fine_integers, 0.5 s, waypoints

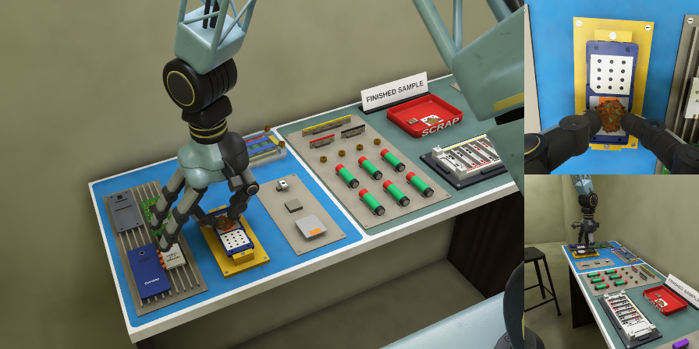R 642 121 47, 1 0 -100, -1 100 0, 18, tips 0 -22 176, 30 115 165, 0 19 178, -30 115 165. Base. Camera -24 287 670, 73 -28 -62, -40 -91 -7
64235,12054,4653,-109,31322,-17,1813,0,-2208,17595,3034,11502,16482,0,1935,17803,-3034,11481,16477,0,0,0

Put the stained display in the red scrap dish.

64147,12042,5237,-111,31322,-10,346,0,-1783,17474,3034,10291,17275,0,1291,17604,-3034,10014,17388,6,0,0
